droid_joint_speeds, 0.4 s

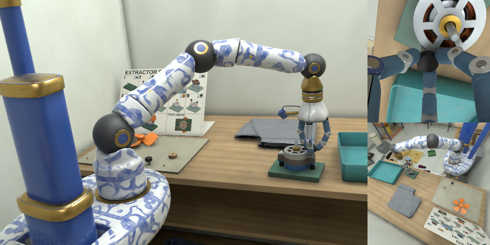R joints 23 58 -49 64 40 75 -67, 467 -426 95, -2 -1 -100, 100 1 -2, 20, tips 0 -20 146, 16 8 146, -14 9 146. Torso joints 483. Base. Camera -686 -712 595, 80 52 -32, 51 -85 -10

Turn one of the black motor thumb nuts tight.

[-0.05, 0.04, -0.11, 0.00, 0.08, 0.03, 0.71, 0.97, 0.000, 0.015, -0.011, -0.018, -0.011, -0.019, 0.017, -0.010, -0.017, 0.000, 0.000, 0.000, 0.000]
